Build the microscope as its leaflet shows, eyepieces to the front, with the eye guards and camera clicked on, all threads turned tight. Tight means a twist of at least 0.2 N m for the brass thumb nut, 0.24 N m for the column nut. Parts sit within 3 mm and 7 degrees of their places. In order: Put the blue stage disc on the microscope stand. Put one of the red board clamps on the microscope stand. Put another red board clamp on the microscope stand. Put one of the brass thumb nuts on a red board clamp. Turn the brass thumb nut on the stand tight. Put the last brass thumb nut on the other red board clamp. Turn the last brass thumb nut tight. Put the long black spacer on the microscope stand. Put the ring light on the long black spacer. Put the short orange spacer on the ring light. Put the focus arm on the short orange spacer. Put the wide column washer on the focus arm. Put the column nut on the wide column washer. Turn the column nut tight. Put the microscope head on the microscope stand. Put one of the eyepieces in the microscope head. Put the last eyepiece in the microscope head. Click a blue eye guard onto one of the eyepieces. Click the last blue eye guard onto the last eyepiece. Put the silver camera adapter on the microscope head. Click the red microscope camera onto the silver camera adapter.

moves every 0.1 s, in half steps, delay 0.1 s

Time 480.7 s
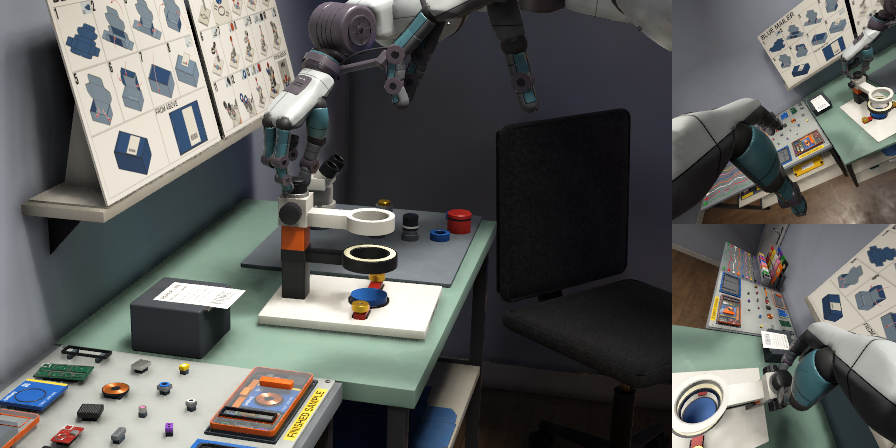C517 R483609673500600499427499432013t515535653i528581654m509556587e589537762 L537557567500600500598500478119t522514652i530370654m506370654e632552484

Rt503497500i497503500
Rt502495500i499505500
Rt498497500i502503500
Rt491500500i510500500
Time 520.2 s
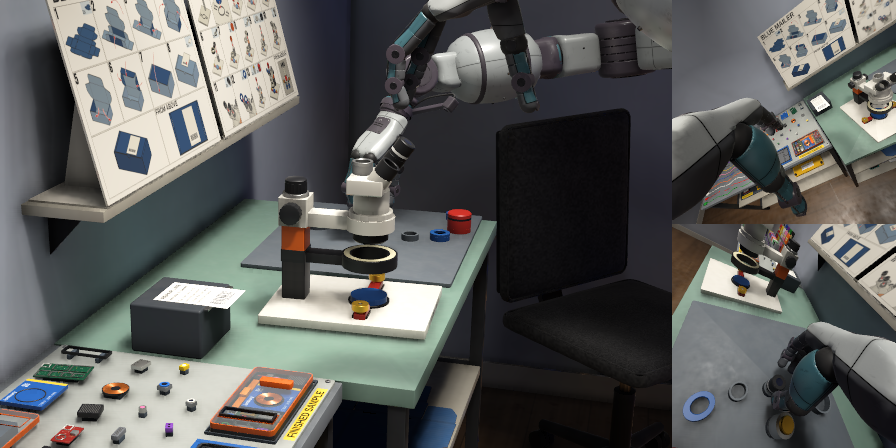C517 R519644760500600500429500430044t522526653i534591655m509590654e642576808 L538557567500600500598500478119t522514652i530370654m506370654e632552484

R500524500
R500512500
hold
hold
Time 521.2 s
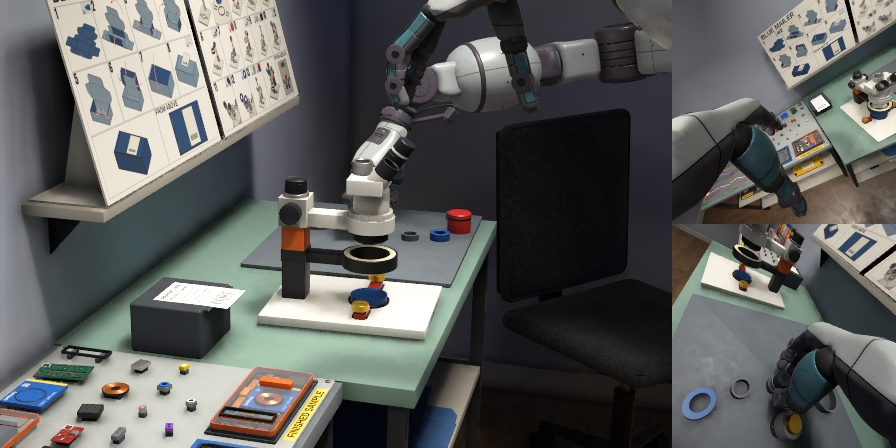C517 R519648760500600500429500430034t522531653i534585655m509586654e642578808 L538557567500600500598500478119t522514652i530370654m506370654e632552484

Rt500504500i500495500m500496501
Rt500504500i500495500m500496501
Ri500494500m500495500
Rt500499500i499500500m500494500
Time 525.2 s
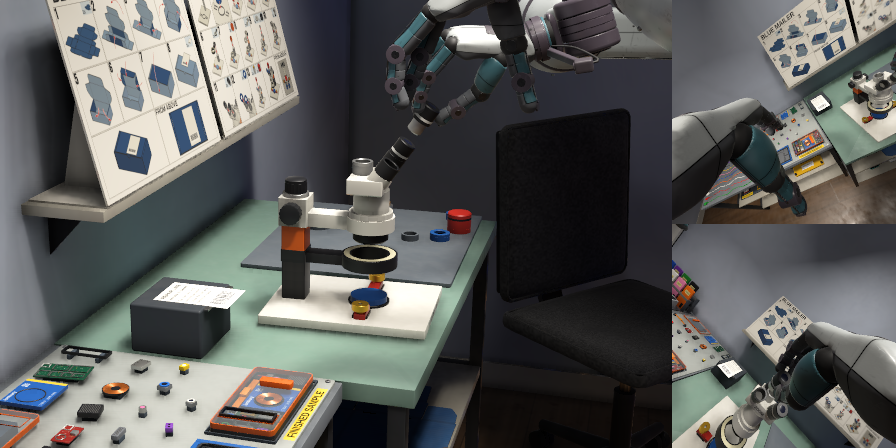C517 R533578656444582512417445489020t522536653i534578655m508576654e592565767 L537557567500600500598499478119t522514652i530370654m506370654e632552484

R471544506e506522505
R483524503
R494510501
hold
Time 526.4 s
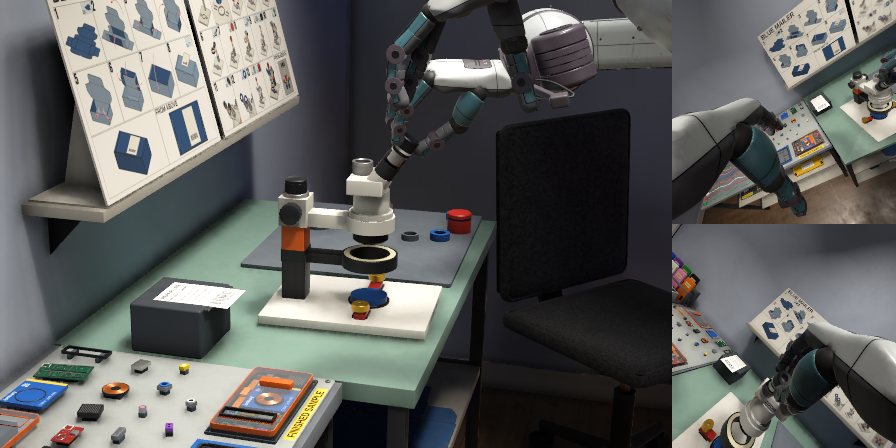C517 R527589657444582512417445489020t521536653i534577655m508576654e593571768 L538557567500600500598500478119t522514652i530370654m506370654e632552484

R493510500
R492510501
R493510500
R493510503t503514497m500497499
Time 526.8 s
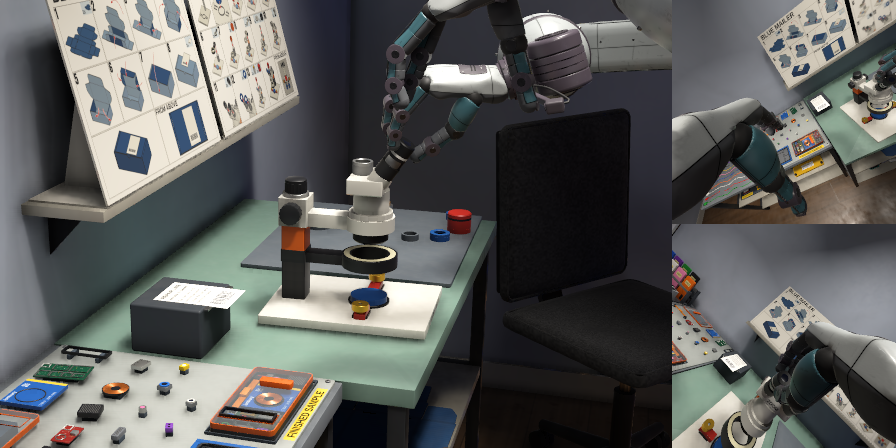C517 R525591657444582512417445489020t521536653i534577655m508576654e593572768 L538557567500600500598500478119t522514652i530370654m506370654e632552484

R493510503
R493510503
R494508501
hold
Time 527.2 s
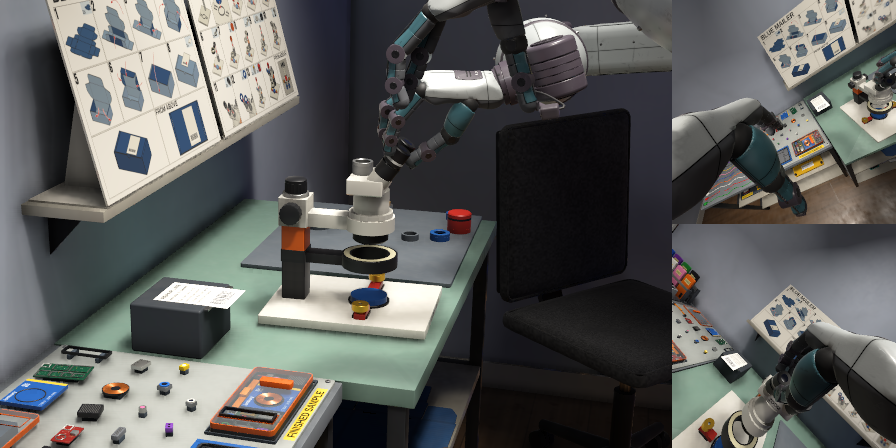C517 R524593658444582512417445489020t521536653i534577655m508576654e594574768 L538557567500600500598500478119t522514652i530370654m506370654e632552484

hold
Ri498490497
Rt501507499i499495499m500499500
Rt500499500i501500500m500501500
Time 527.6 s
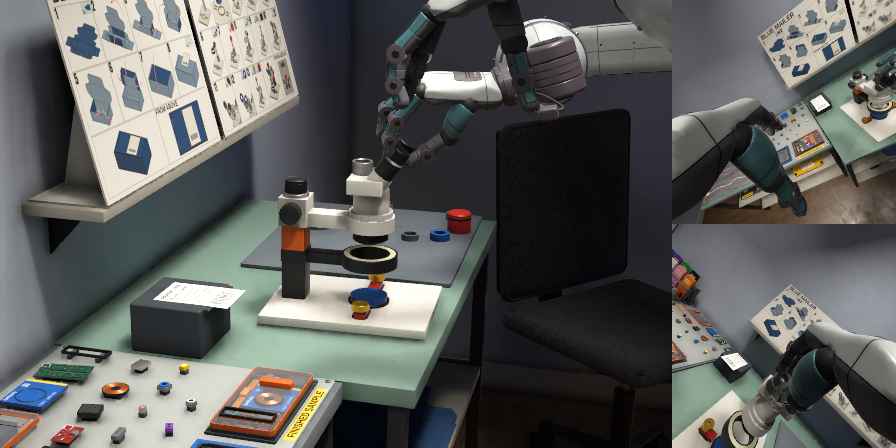C517 R524593658444582512417445489020t521536653i534577655m508576654e594574768 L538557567500600500598500478119t522514652i530370654m506370654e632552484

R501496498i500501500
R504494498m500501500
R510486497t501500500i499501500m500501500
R516476499t500499500i500501500m500502500e497482500
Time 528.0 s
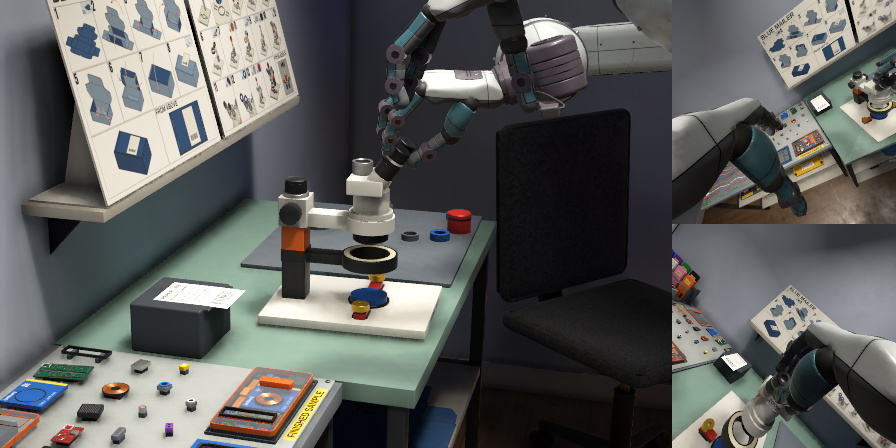C517 R524593658444582512417445489024t521534654i534579655m508577654e594574768 L537557567500600500598500478119t522514652i530370654m506370654e632552484

R523464506500502500500t500495500i500506500m500506500e500474507
R526456521500504500500t500492499i500509499m500510500e507472515
R531460549498510496500t500491499i500511499m500512500e517474527
R531470577497518490500t500493500i500509500m500510501e528480543
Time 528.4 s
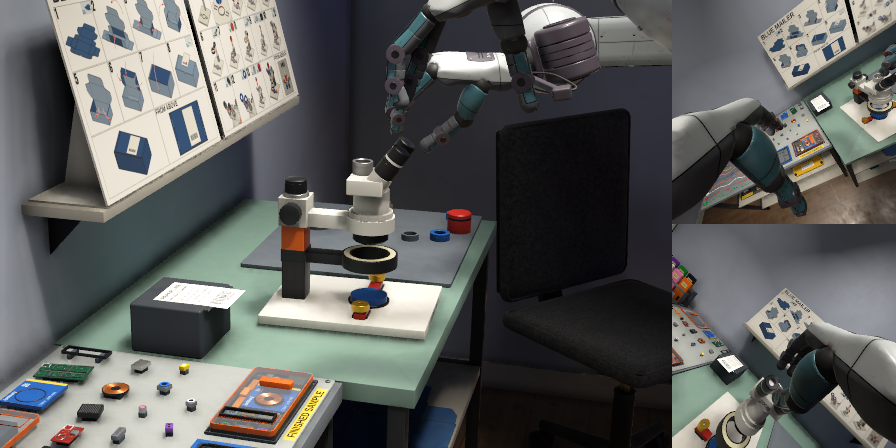C517 R529585660444582513417445491038t521528653i534586654m508586654e594570769 L538557567500600500598500478119t522514652i530370654m506370654e632552484

R530490603495528486500e538492550
R528510619494534484500e546502553
R525532626494540481500e549516552
R520546626492542480500e551522549
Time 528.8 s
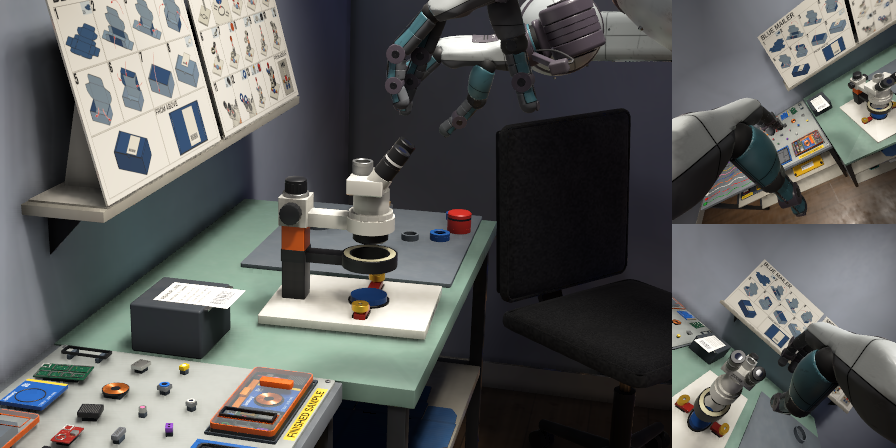C517 R535584678453586518413451506050t521522653i534593655m508593655e602568780 L538557567500600500598500478119t522514652i530370654m506370654e632552484

R518558622490546480500t500501500e550530543
R517566621487548481500e553534543
R515574617484550481500e554538539
R513578615484550481500e556540538
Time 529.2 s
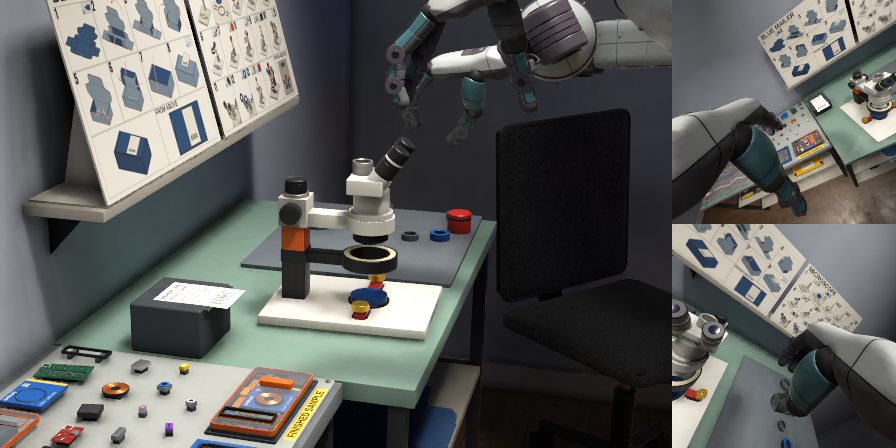C517 R540597707474594522415467540050t521523653i534593655m508593655e613573790 L538557567500600500598500478119t522514652i530370654m506370654e632552484

R513584613483548483500e559542535
R514590611481548486500e564542534
R513592608481546489500e567540534
R514592604481544492500e568534532
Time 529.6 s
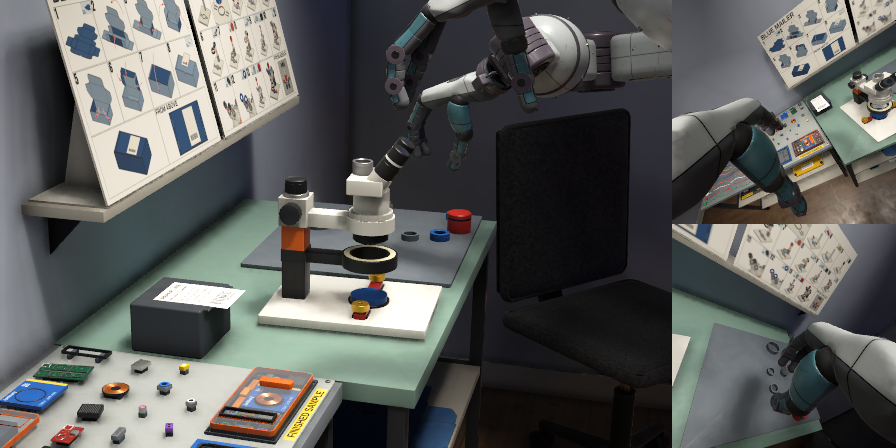C517 R544614729491599514431484570050t521523653i534593655m508593655e625582797 L537557567500600500598500478119t522514652i530370654m506370654e632552484

R514598597483540493500e566534528
R515596589484536496500e564530524
R514592577486528495500e559526520
R512582563490520497500e550520516
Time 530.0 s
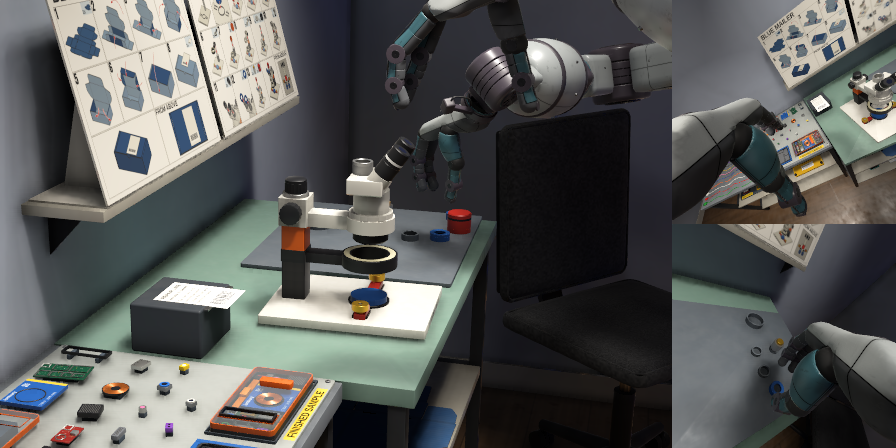C517 R546631746498600504450495586050t521523653i534593655m508593655e639589804 L538557567500600500598500478119t522514652i530370654m506370654e632552484

R510568544496512499500e536516511
R507556527e526510509
R502530514e515508503
R501510506e506500502
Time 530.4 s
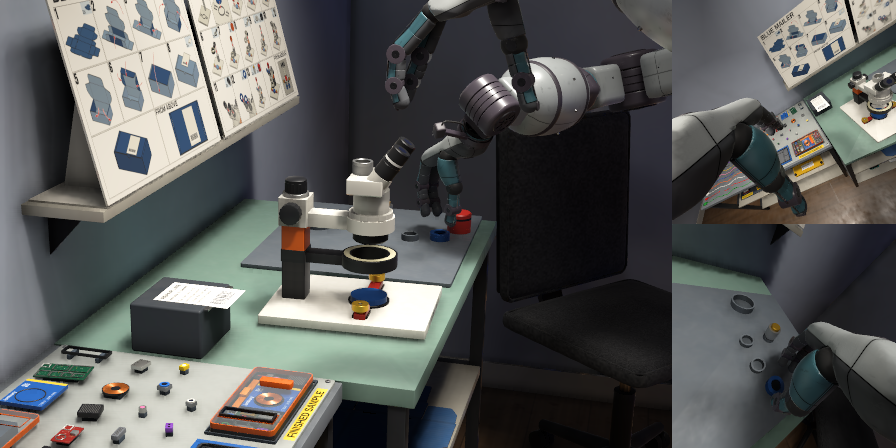C517 R549647756500600500459500591050t521523653i534593655m508593655e647592806 L538557567500600500598500478119t522514652i530370654m506370654e632552484

Re502502501
hold
R501504498
R500516500
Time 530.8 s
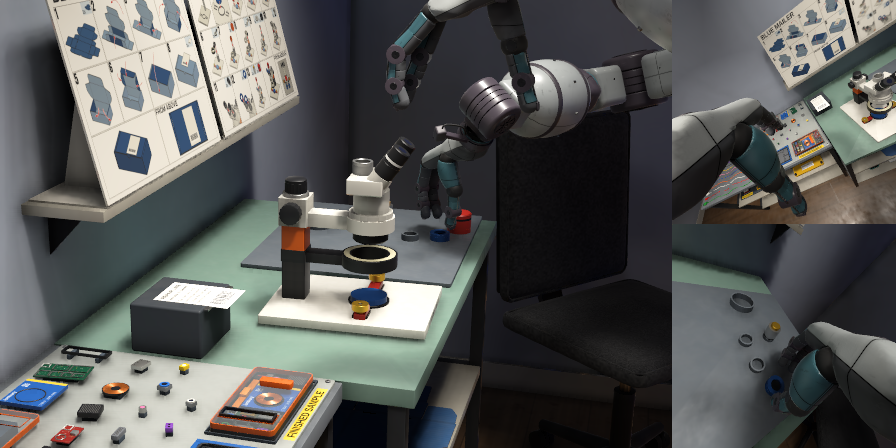C517 R549647756499600500459500591050t521523653i534593655m508593655e648593806 L538557567500600500598500478119t522514652i530370654m506370654e632552484

R502534501500498500500
R502538501
R502534501
R501520498
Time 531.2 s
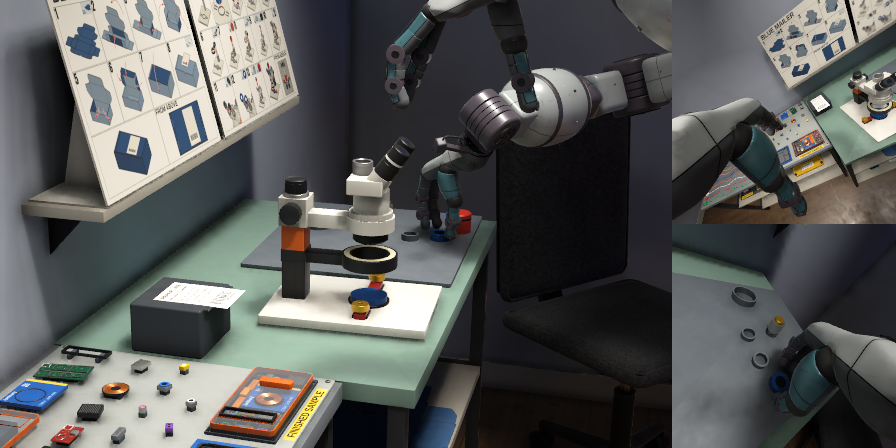C517 R549653757499600500458500591050t521523653i534593655m508593655e649595806 L538557567500600500598500478119t522514652i530370654m506370654e632552484

hold
Rm501500500
hold
Rt500502500i500498500m501498500
Rt500505500i500495500m500495500
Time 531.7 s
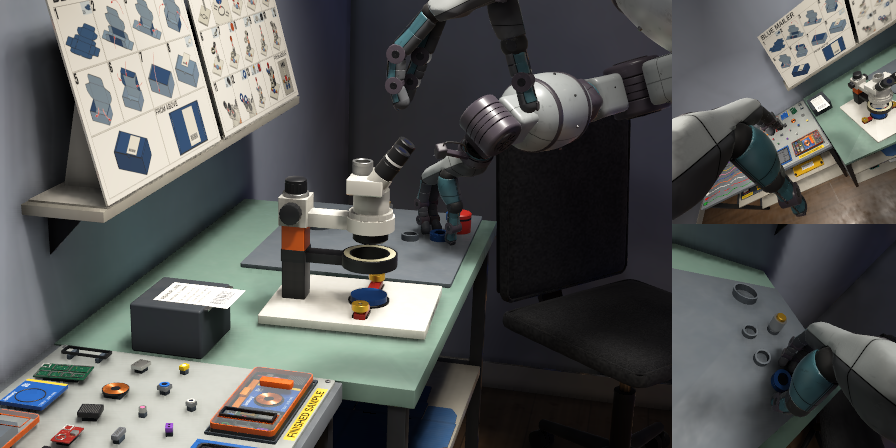C517 R549655756499600500458500591050t521523653i534593655m509593655e649596806 L538557567500600500598500478119t522514652i530370654m506370654e632552484

Ri500495500m500495500
Rt500505500i500494500m500494500
Rt500504500i500494500m500494500
Rt500504500i500494500m500494500
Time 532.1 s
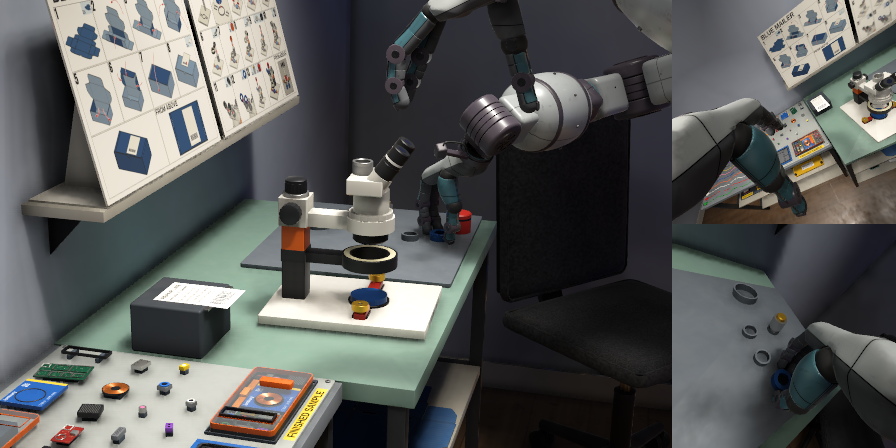C517 R549655756499600500458500591038t521528653i534587655m509587655e649596806 L538557567500600500598500478119t522514652i530370654m506370654e632552484

Rt500505500i500494500m500494500
Rt500505500i500494500m500494500
Rt500502500i499499500m500499500
Rt501510498i499496499m499496498
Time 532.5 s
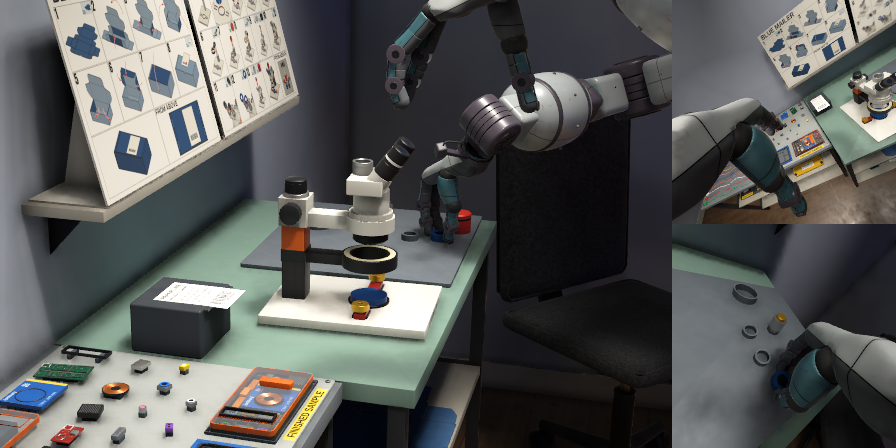C517 R549655756499600500458500591030t521530654i534581655m509581655e649596806 L538557567500600500598500478119t522514652i530370654m506370654e632552484

Rt502520495i498492497m499493496
Rt502525492i498489496m499489495
Rt502523493
Rt502524493i499487496m500488496
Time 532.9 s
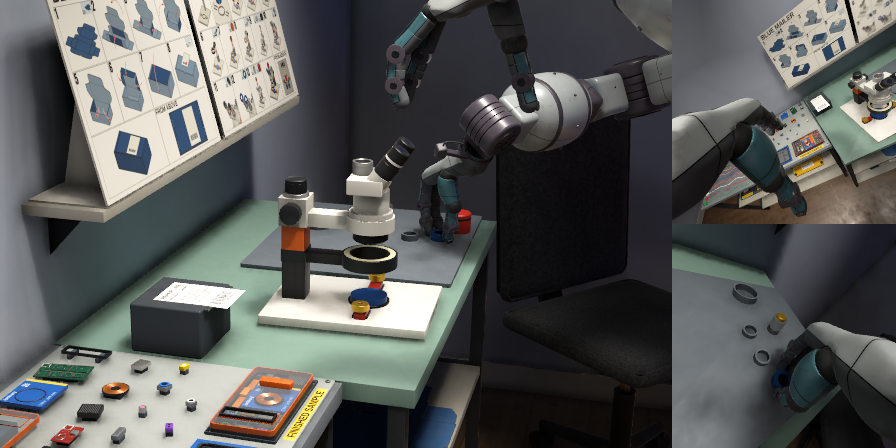C517 R549655756499600500458500591028t521533653i533581654m508580654e649596806 L538557567500600500598500478119t522514652i530370654m506370654e632552484

hold
hold
R500484500
R500468497
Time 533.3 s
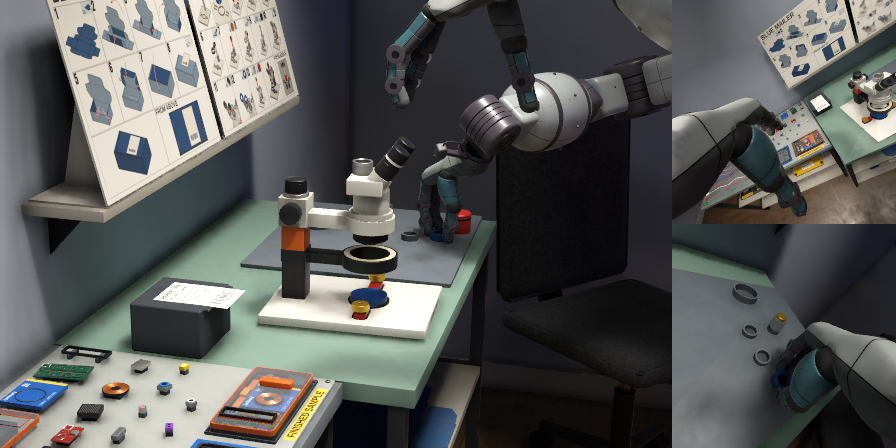C517 R549655756499600500458500591027t521533653i535581654m509580654e649596806 L538557567500600500598500478119t522514652i530370654m506370654e632552484

R496446485504494501500e486478502
R495434469507486500500e476472500
R492420450510478503500
R490416431514472505500
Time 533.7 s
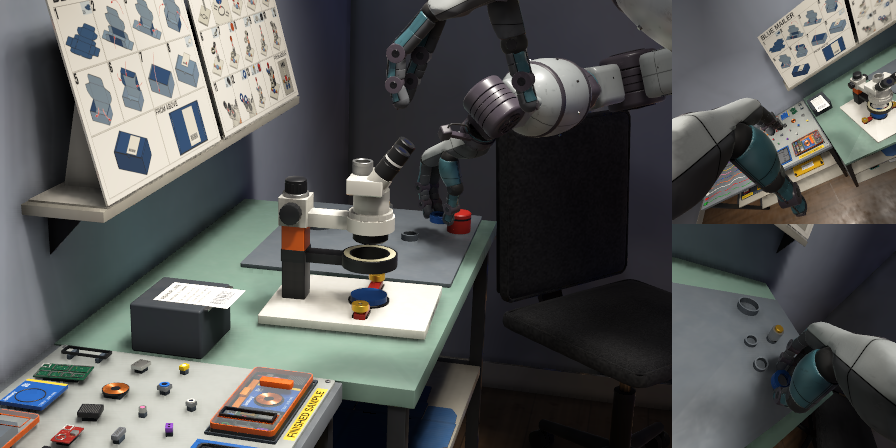C517 R548644753499600503452497588027t521533653i535581654m509580654e646592806 L538557567500600500598500478119t522514652i530370654m506370654e632552484

R487410412519466508500
R484408399520460510500e434476475
R484410392522456511500e433470474
R485414391522454514500e434468472
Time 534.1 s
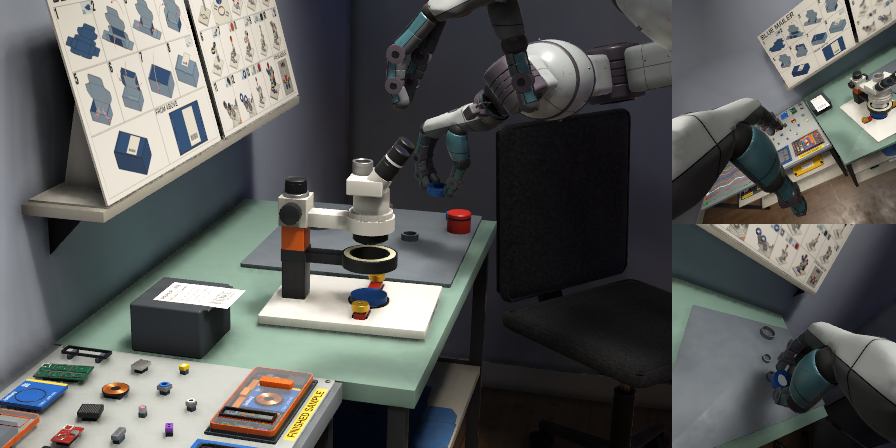C517 R545625735490598515433482572027t521533653i535581654m509580654e636588802 L538557567500600500598499478119t522514652i530370654m506370654e632552484

R486418389520452517500e441470472
R486422389517450517500e445470473
R485424388516450519500e448470473
R486428386514452522500e451472469
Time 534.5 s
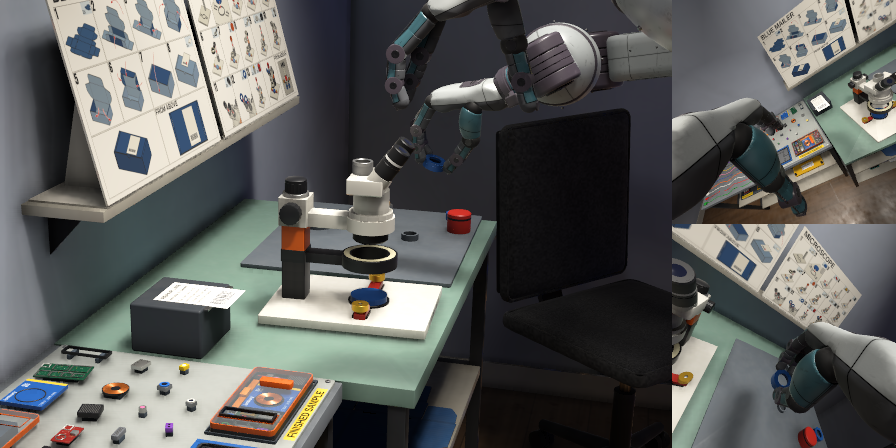C517 R542608712473593522416465542027t521533653i535581654m509580654e623582796 L538557567501600500598499478119t522514652i530370654m506370654e632552484

R484428385511454523500e452472468
R483432387508458520500e451474465
R482440391507462517500e451478462
R479448399504468515500e453484459
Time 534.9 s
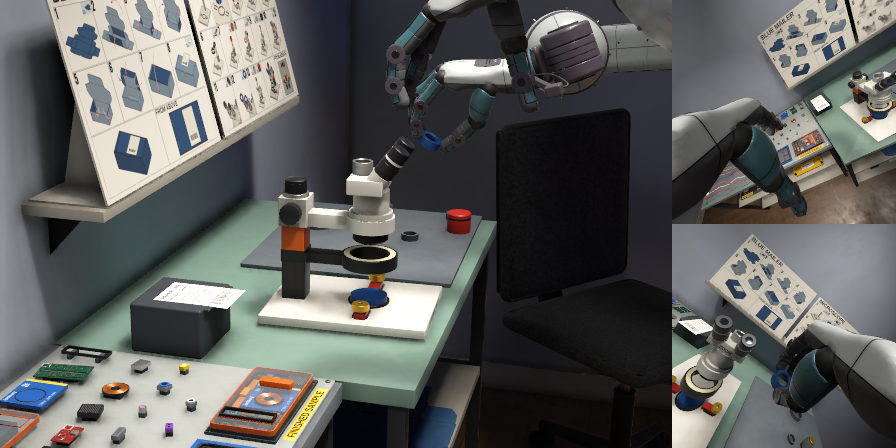C517 R538593689453586519414450511027t521533653i535581654m509580654e612576789 L538557567501600500598499478119t522514652i530370654m506370654e632552484

R479460413502476511500e458488460
R480470429499484509500e462490460
R480494453
R477512474
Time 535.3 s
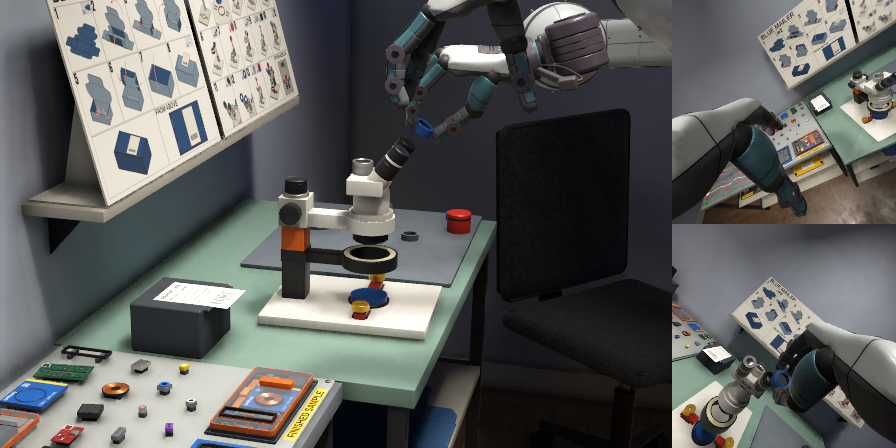C517 R533585672444582513417444498027t521533653i535581654m509580654e603572780 L538557567500600500598499478119t522514652i530370654m506370654e632552484

R484514491
R494508498
hold
hold
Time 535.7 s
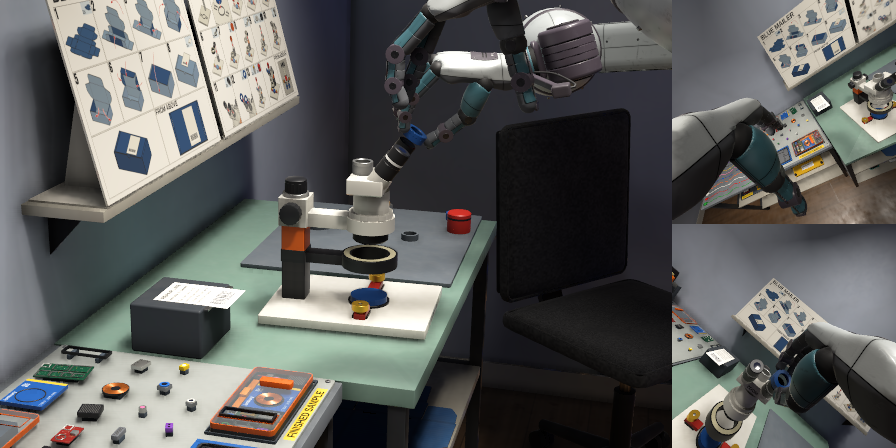C517 R531588670444582512417444498027t521533653i535581654m509580654e601574777 L537557567500600500598500478119t522514652i530370654m506370654e632552484

hold
R498504503
R495508504
R495510504
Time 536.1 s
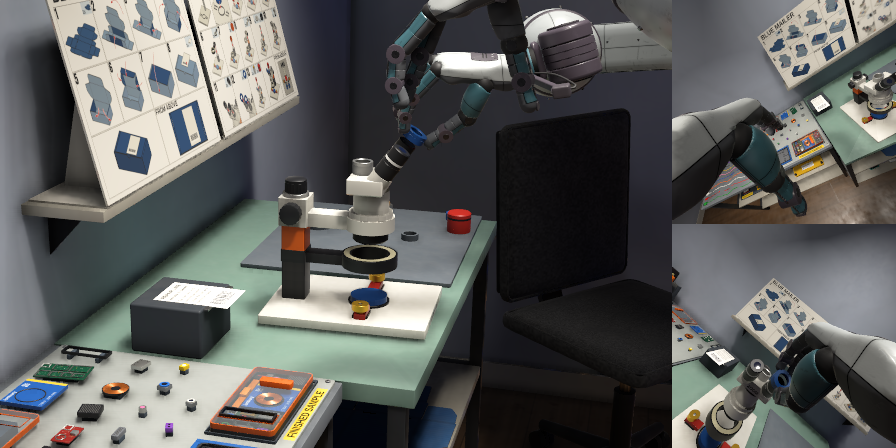C517 R531588670444582512417444498027t521533653i535581654m509580654e601574777 L538557567500600500598500478119t522514652i530370654m506370654e632552484

R493510503
R493510503
R494510501
R496508499
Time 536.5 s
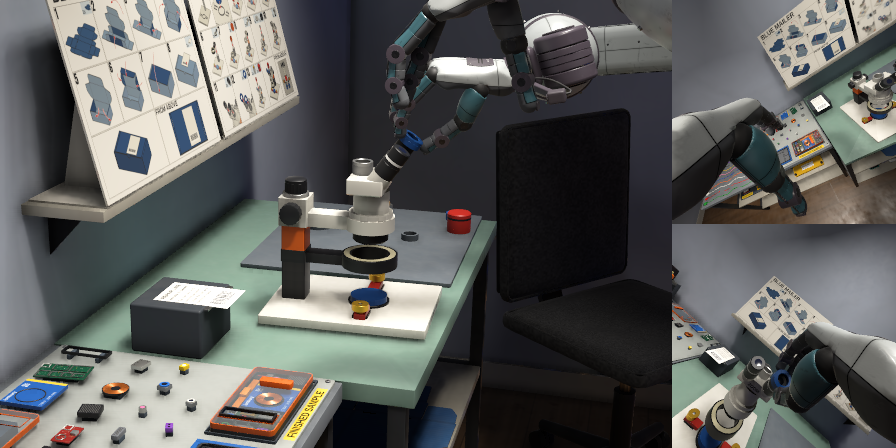C517 R529590671444582512417444498027t521533653i535581654m509580654e601575778 L538557567500600500598500478119t522514652i530370654m506370654e632552484

R497506500
hold
hold
Rt502522494
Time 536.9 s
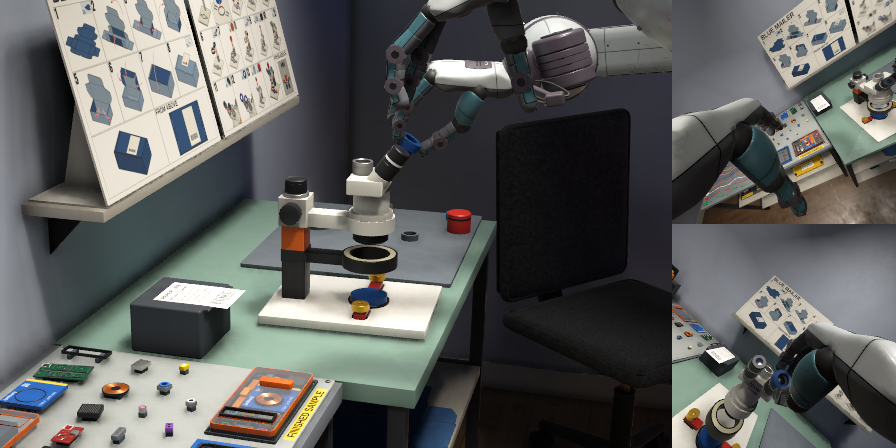C517 R529591671444582512417444498027t521533653i535581654m509580654e602576778 L537557567500600500598500478119t522514652i530370654m506370654e632552484

Rt501511498i499494499m500494498
Rt500500499i500501500m500500501
Rt500499500m500501500
Ri500501500
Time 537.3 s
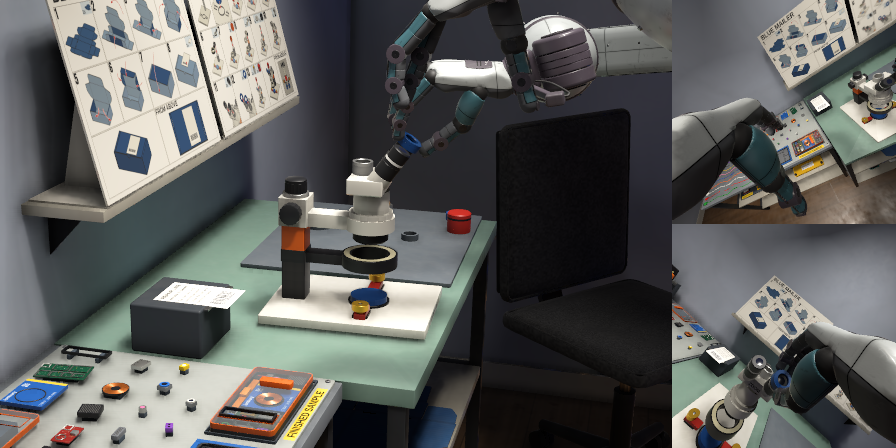C517 R529591671444582512417444498030t521531653i535582655m509581655e602576778 L538557567500600500598500478119t522514652i530370654m506370654e632552484

Rm500501499
Rt500499500i500501500m500501500
Rt500495500i500506500m500506500
Rt500491500i499511500m500511500
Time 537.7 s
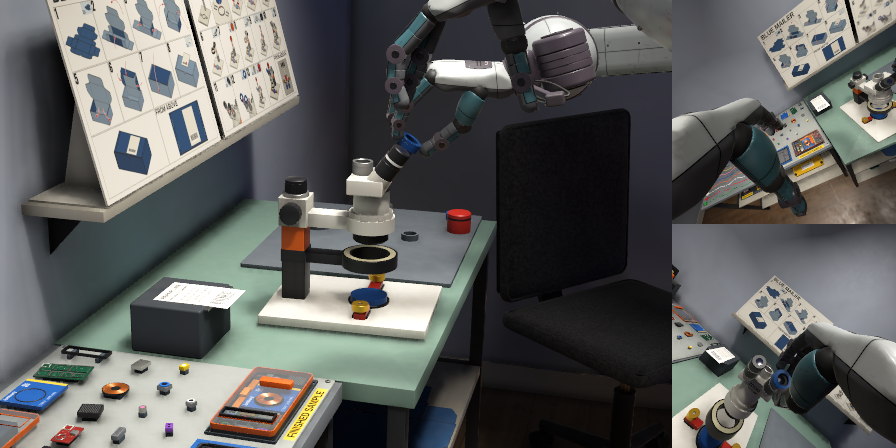C517 R529591671444582512417444498033t521530653i535583655m509583655e602576778 L538557567500600500598500478119t522514652i530370654m506370654e632552484

Rt500494500i499509500
Rt500498500i499504500m500504500
hold
Ri500499500
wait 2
R500498500
hold
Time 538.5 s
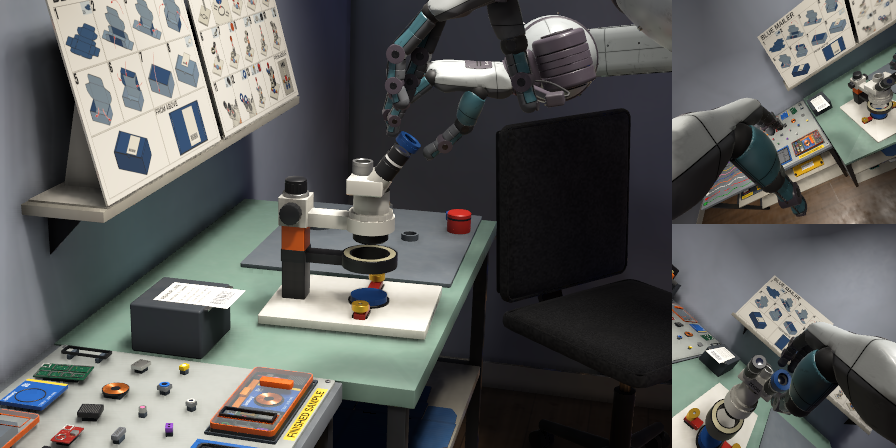C517 R529591671444582512417444498048t521523653i534592655m509593655e602576778 L538557567500600500598500478119t522514652i530370654m506370654e632552484

R501496498
R504496498
R507492497e497490500
R508488499e497486500
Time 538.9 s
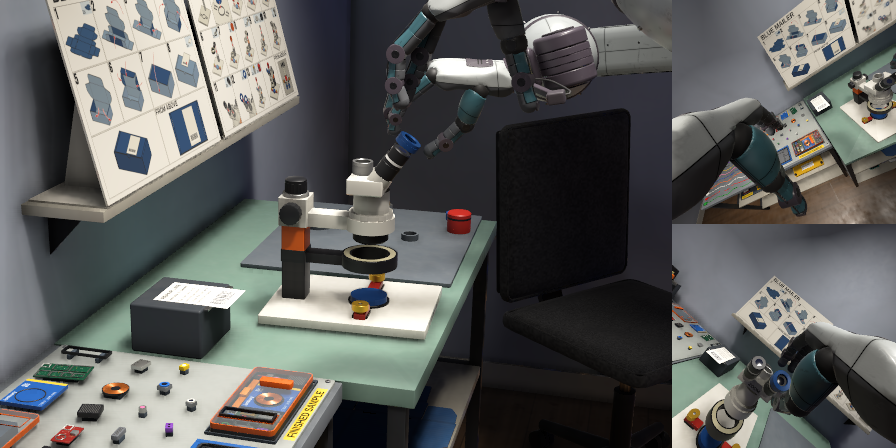C517 R529590670444582512417444498048t521523653i534592655m509593655e601576777 L538557567500600500598500478119t522514652i530370654m506370654e632552484

R511482498
R512482497
R518492496500502493500
R528506498500502483500
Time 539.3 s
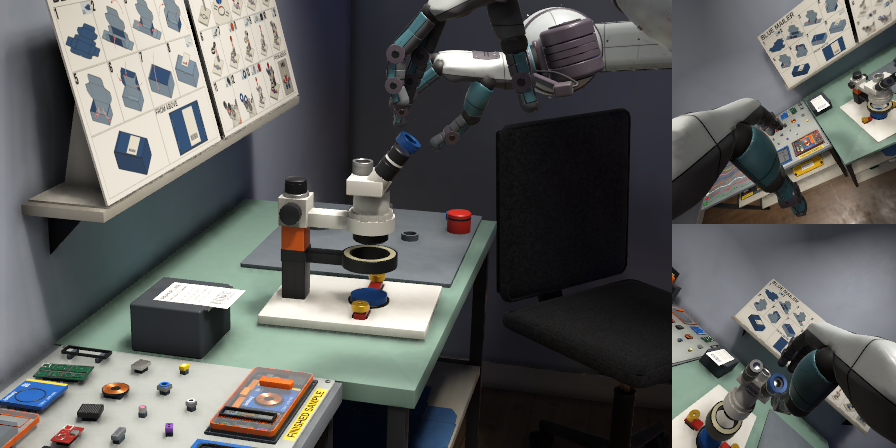C517 R532587670444582512417444498048t521523653i534592655m509593655e601574777 L538557567500600500598500478119t522514652i530370654m506370654e632552484

R533514499498502479500
R530514499500502480500
R518514498501502486500e493496493
R501514498500502493500e497498498
